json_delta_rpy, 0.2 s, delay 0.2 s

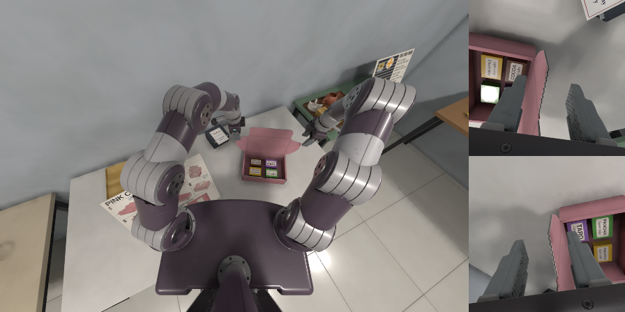R 471 -356 236, 13 13 -98, -98 18 -11, 47. L 507 -19 238, 11 -16 -98, 99 -3 11, 48. Base. Head 0 60. Camera 10 -2 869, 50 0 -87, 0 -100 0

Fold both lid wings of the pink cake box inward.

{"right": {"position": {"x": -0.4, "y": -0.2, "z": 0.1}}, "left": {"position": {"x": -0.9, "y": -0.3, "z": -0.5}, "grip": 0.48}}
